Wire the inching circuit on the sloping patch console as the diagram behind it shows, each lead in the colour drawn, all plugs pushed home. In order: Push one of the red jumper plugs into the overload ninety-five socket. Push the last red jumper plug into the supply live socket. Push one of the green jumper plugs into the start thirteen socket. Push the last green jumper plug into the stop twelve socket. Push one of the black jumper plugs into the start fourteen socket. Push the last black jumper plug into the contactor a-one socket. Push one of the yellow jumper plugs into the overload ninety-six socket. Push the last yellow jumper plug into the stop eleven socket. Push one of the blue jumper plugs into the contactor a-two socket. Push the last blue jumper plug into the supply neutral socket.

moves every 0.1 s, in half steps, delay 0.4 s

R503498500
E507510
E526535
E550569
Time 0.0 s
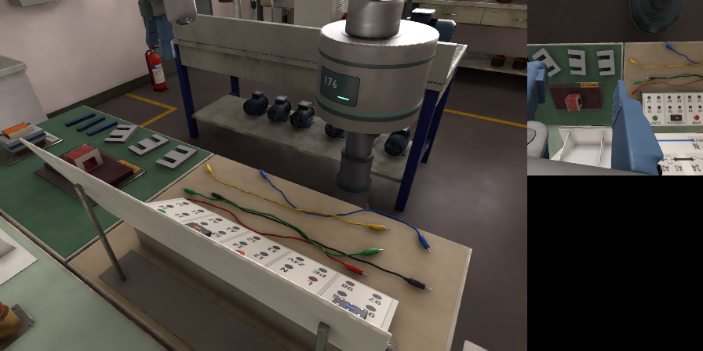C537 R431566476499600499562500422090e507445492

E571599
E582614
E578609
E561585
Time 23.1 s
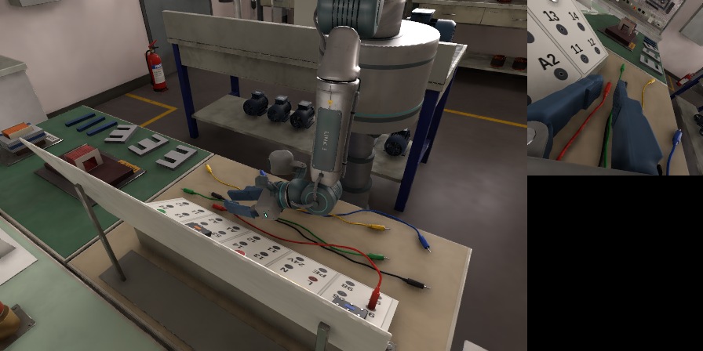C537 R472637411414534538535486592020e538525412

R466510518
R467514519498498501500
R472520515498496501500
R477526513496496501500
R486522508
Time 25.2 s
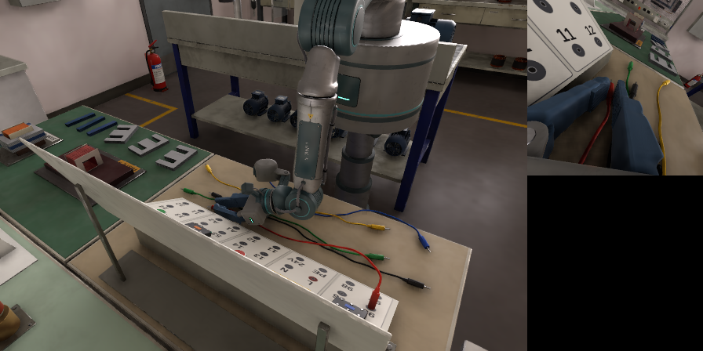C537 R462647415412534534532489594010e531534417

hold
R502494506
R504484507502502499500
R512464515507502495500
R525448523513500489500
R537436522519500482500
R546436513522502476500
R549440497522504471500
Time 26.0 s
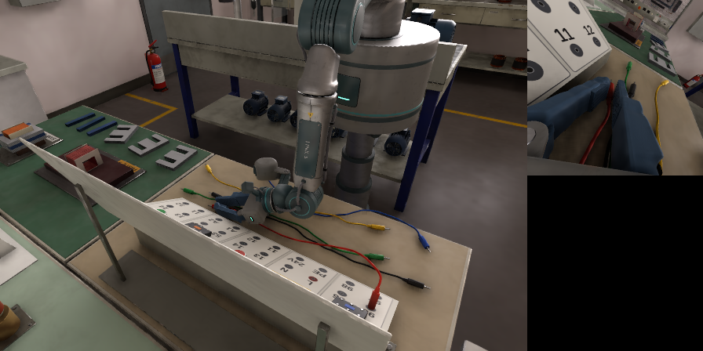C537 R462646416413534535532488594010e531533417

R552446484519502468500
R551452474516500465500
R551456467514498464500
R552460459509496463500
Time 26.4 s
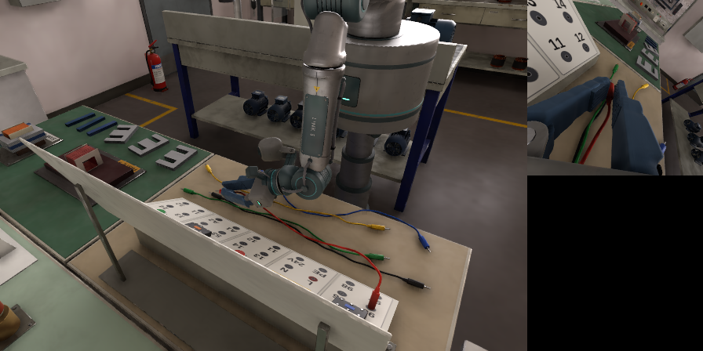C537 R469634419417540539529473592010e533516414

R553464453505494463500
R551466451503492463500
R547470448501490464500
R548474444497486465500
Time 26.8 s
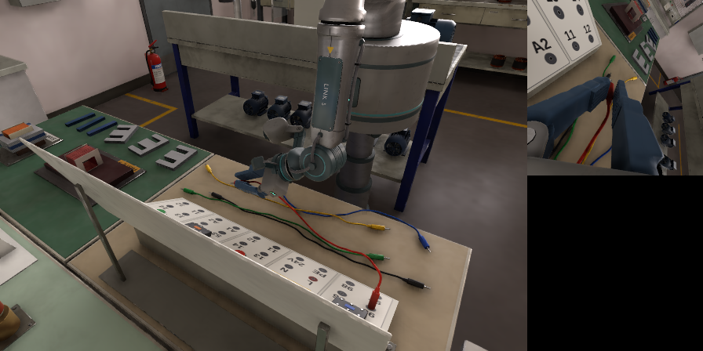C537 R480624414428554544520455587010e538500414

R547476443495486464500
R547478442493484465500
R544480441491482467500
R545482439490480469500
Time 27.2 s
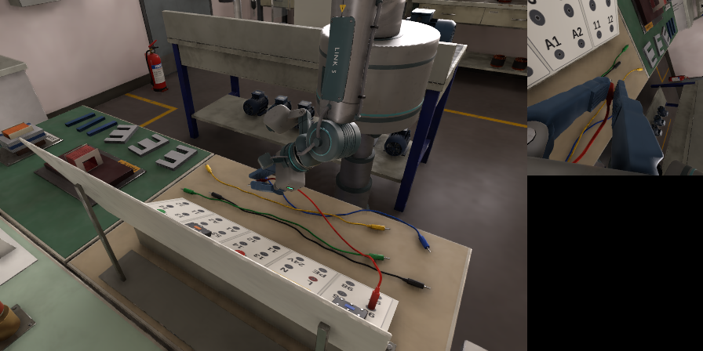C537 R492617402443571541499450587010e544485416

R544484438489480470500
R542488437488478472500
R540490438487476473500
R538492436483476475500
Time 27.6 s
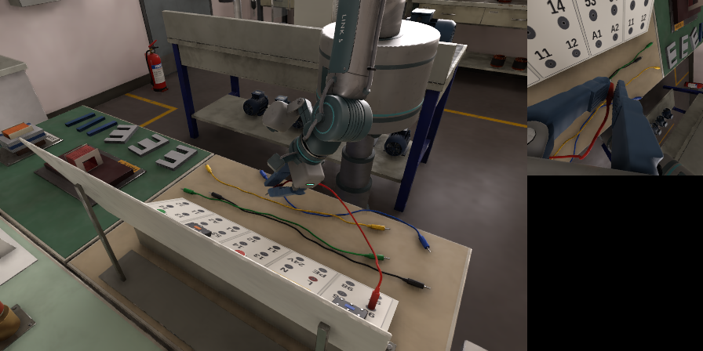C537 R500613390456584532479456587010e546479417

R537496435483476477500
R535502433482474478500
R532508430481472482500
R525522426479472484500
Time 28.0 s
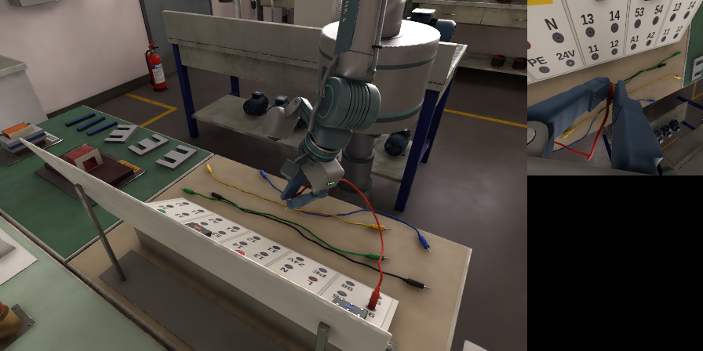C537 R510611375471594517455471584010e548474419

R520534426480474487500
R507542442484482490500
R496538462489490494500
R494528481
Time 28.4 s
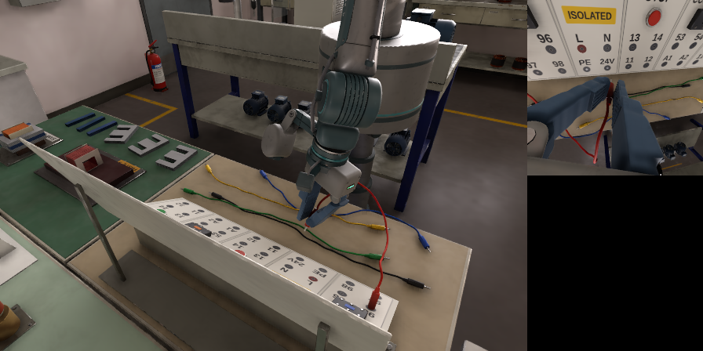C537 R517612361482598502438487577010e548475418

R497514494
R500504500
R500498503499500501500
hold
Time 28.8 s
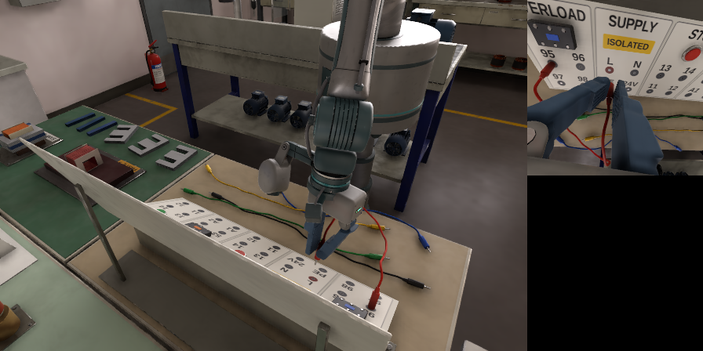C537 R519620348490599490427499569010e546484415

hold
hold
hold
hold
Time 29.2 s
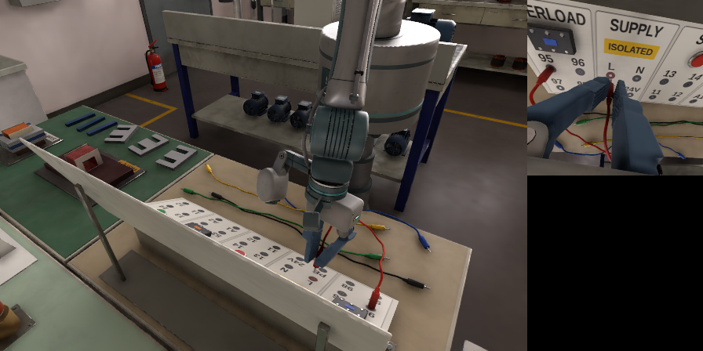C537 R518622347490599489427500569010e545487414

hold
hold
hold
hold
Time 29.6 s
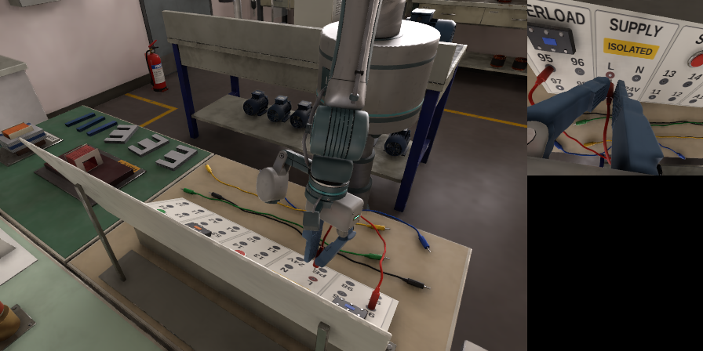C537 R518622347489599488427500569010e545487414

hold
hold
R501502499499500499500
R500506494497498497500
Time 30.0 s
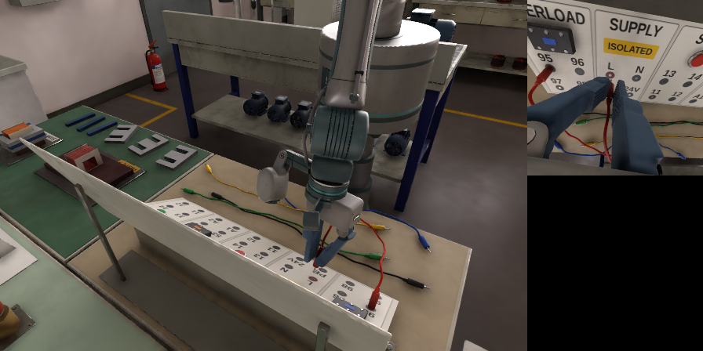C537 R518622347489599489427500569010e545487414

R499508496
R499506499
R499506501
R499504499
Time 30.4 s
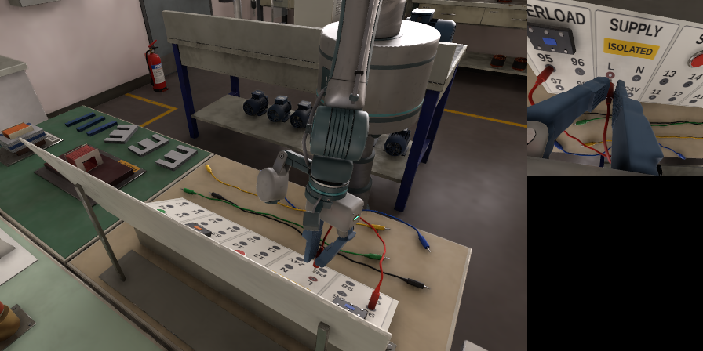C537 R518622347490599488427501569010e545487414

R497506497
R497506497
R497506500
R496508498
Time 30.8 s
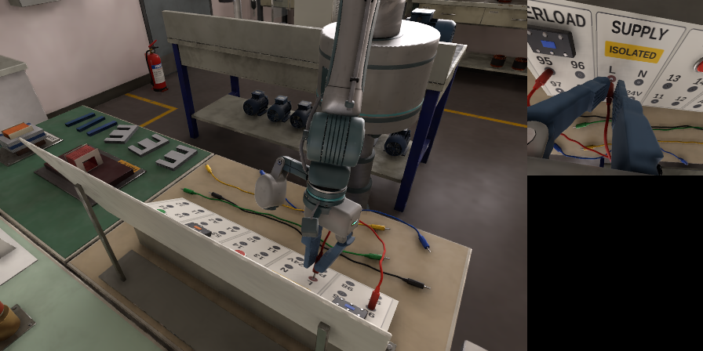C537 R518624346491599487427502568010e545489414

R497510497
R497512497
R496514496499502501500
R496516496
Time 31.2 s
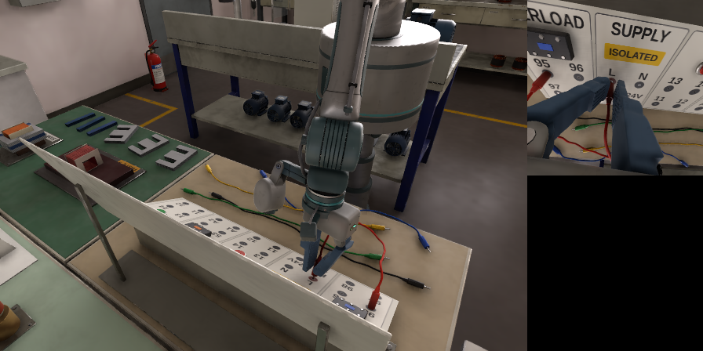C537 R518626345491599488427502568010e544491413

R497514497
R497514497497500503500
hold
hold
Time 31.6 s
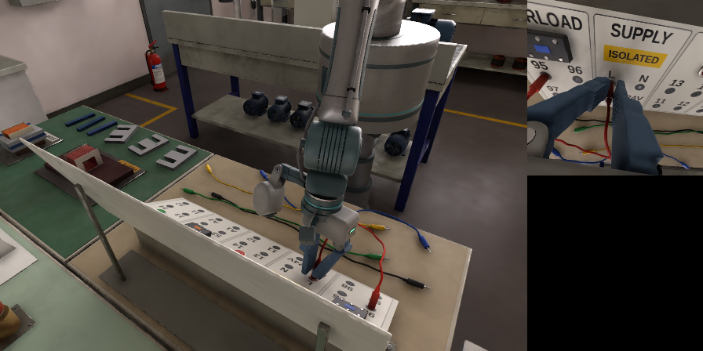C537 R517627344491599488427502568010e544494413

hold
R496510498
R497506500
R499502501500500500500
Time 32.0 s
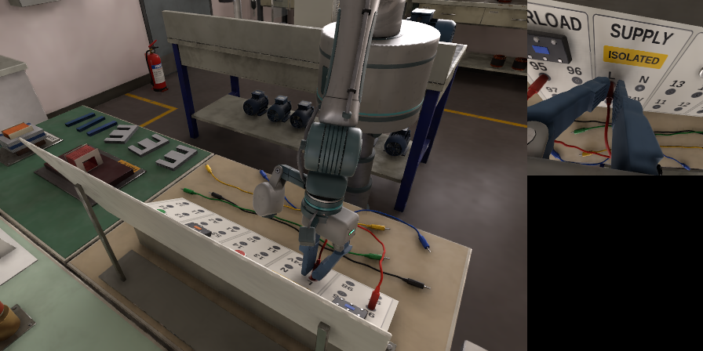C537 R517628344491599487427502568010e544494413

R500498503
R501496504
hold
hold
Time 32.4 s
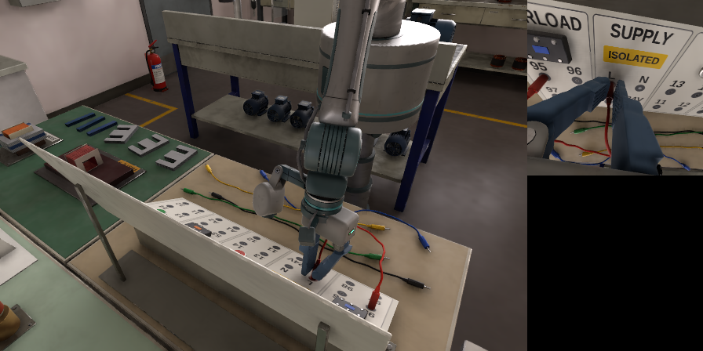C537 R517628344491599487427502568010e544494413

hold
hold
hold
R501494504
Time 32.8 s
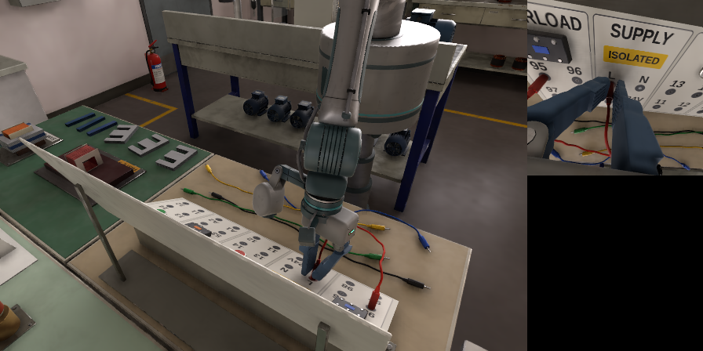C537 R517628344491599487427502568010e544493413

hold
hold
R501496504500500500515
R500498506
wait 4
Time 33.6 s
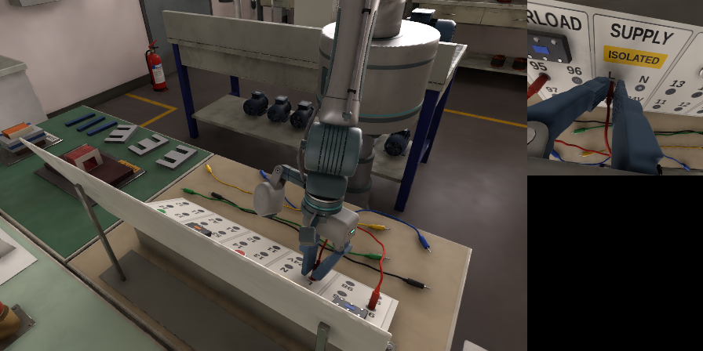C537 R517628344491599487427502568024e544493413

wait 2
R498470510501502501500
R496444523503506503500
R484428545508514506500
R470434567514524509500
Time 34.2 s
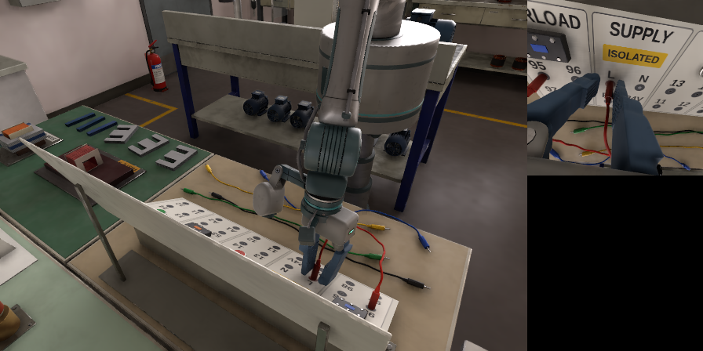C537 R517628344491599487427502568025e544493413

R456448578518530513500
R451466583519530515500
R450480584518530519500
R450486583518530520500
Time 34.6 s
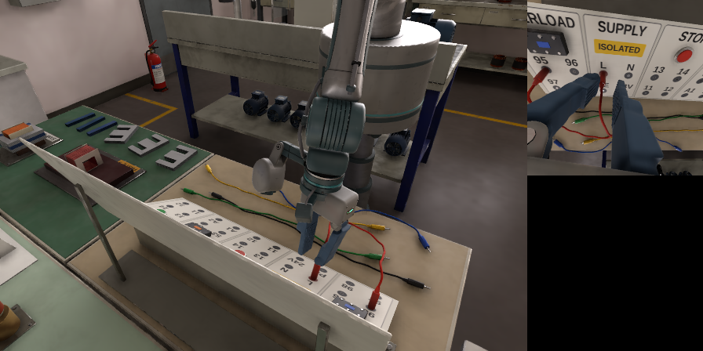C537 R514615353486599494434495575025e544481417

R449494585518530522500
R448498586518530523500
R447502585516528526500
R447502582514526526496
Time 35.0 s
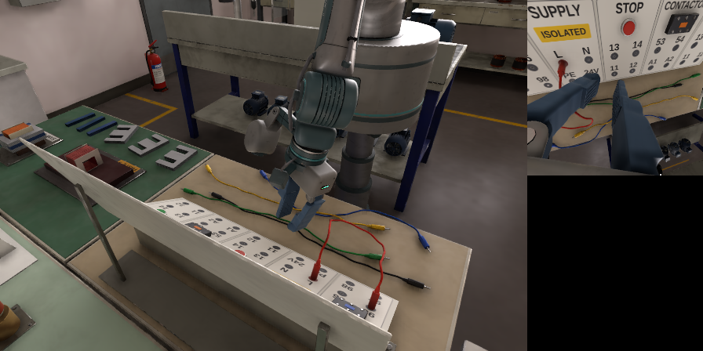C537 R505611367476597508451481585025e543476420

R446506584514524527500
R444510583512524530494
R444512581512524532500
R446514580511522534500
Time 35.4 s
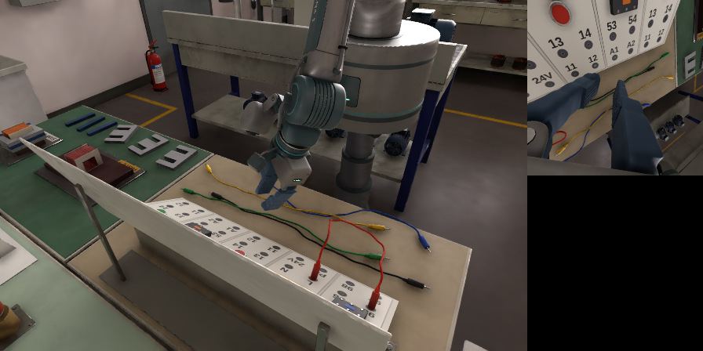C537 R494611384464590525474465590025e540476421

R445516579509520534500
R443518578506518535500
R442520576504516534500
R443522574503514536500
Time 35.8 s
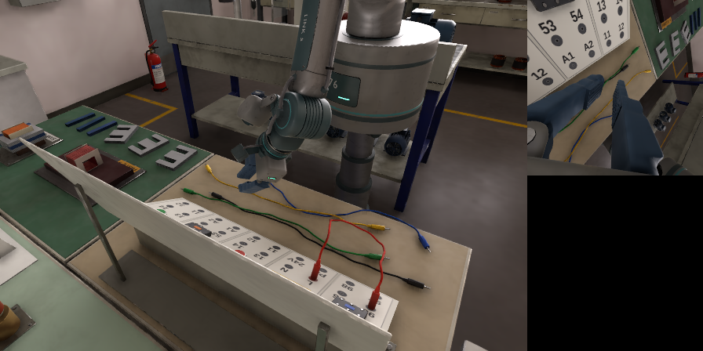C537 R482613401452579539498454589019e536481421

R441526570501512538500
R443530564498510538500
R443534559494508539500
R443538550490506539500
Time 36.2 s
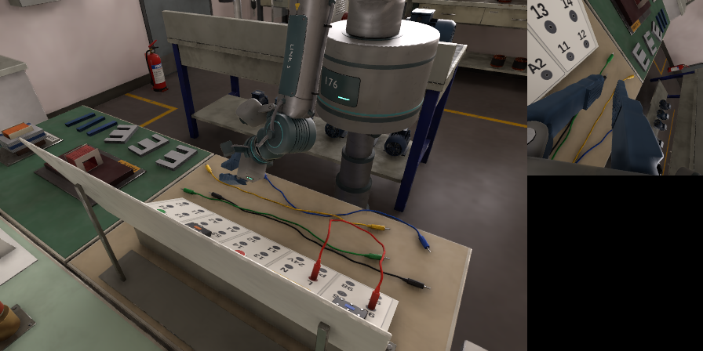C537 R470618416441564549521453586019e529489421

R444546538487502538500
R448552524486500535500
R459550508486500529500
R472544495487498519500
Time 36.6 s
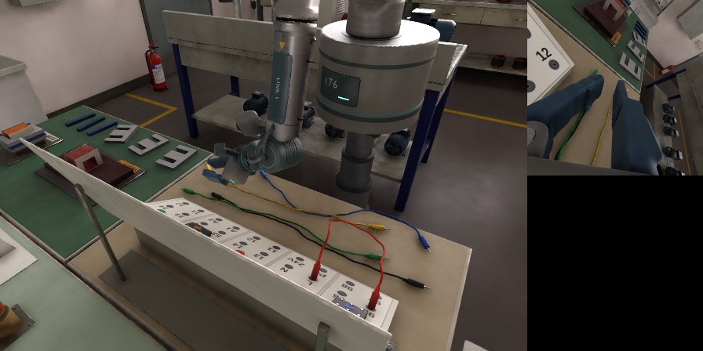C537 R457624429430547553539464585019e522503422

R484528492493498510500
R492516495
R496504497498498501500
hold
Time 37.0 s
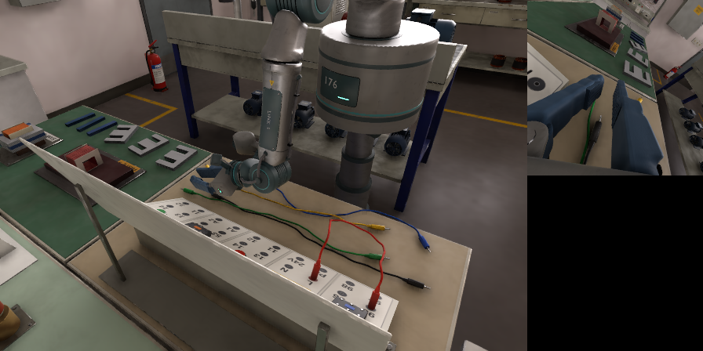C537 R447635432421535550547482587019e517520424

R501498502
hold
hold
hold
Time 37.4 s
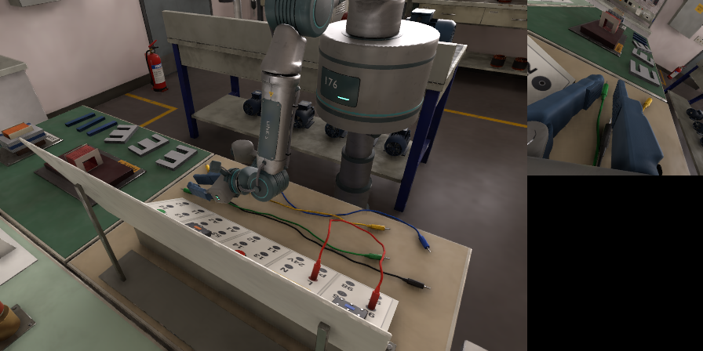C537 R445638431419534548547486587019e516527425

R501498502
R500500500
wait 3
R492500507500498500500
R482502510498496501500
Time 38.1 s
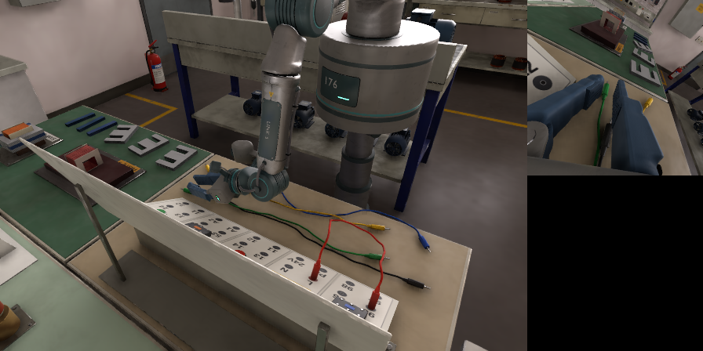C537 R445638431419534548546486587019e516527425

R475508513498494501500
R475512513498494501500
R477520512498494501500
R484522508498494501500
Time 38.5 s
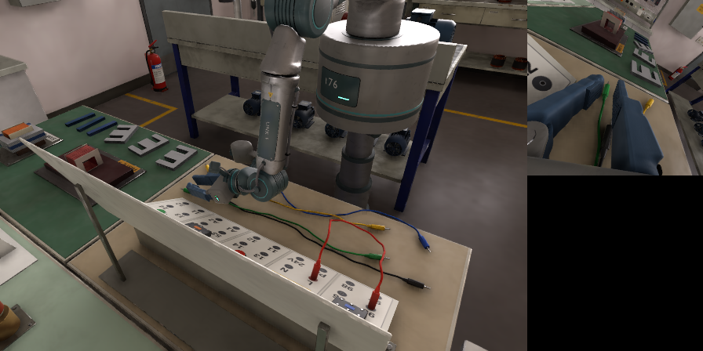C537 R444639431419534548546486588019e516527425

R492520506
R497514504
R501510502
R501512502
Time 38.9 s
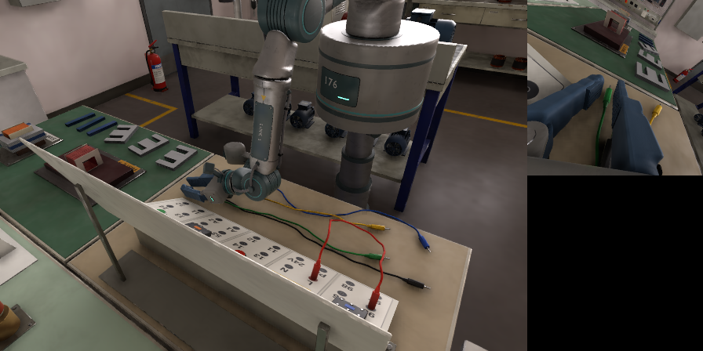C537 R439643433417534544542487590019e513530428

R500512500
R501506502
hold
hold
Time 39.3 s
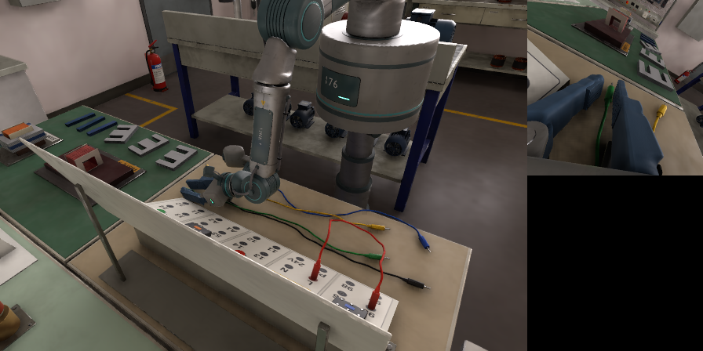C537 R438645434416534543541487590019e512534429

R502504504501500497482
hold
hold
hold
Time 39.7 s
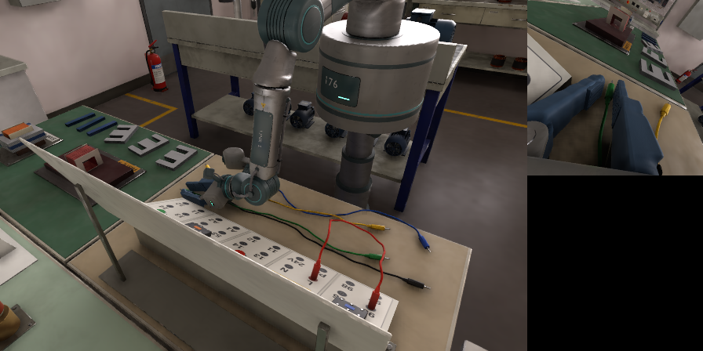C537 R438646433416534543541488590018e512535429

hold
hold
hold
hold
R503494505
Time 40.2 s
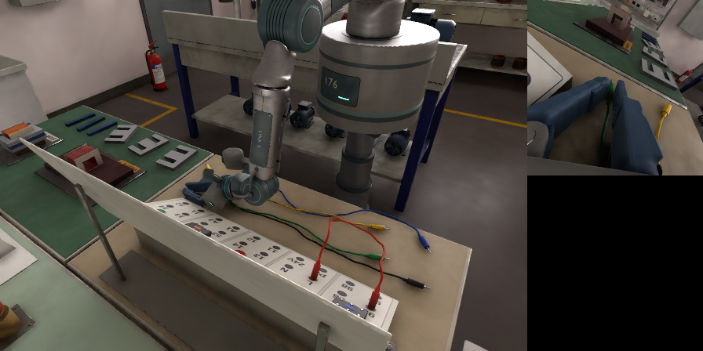C537 R438647433416534543541488590010e512535429

R505484506
R511462519503500496500
R519446535505504491500
R523434553502510486500
R524430563495516482500
R522440558487520479500
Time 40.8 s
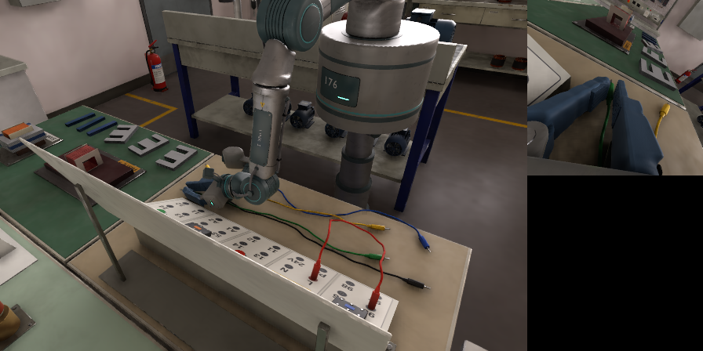C537 R438646434416534543541487590010e512534429

R520456547478522479500
R521464533474522480500
R525464526472522482500
R526464522472522483500
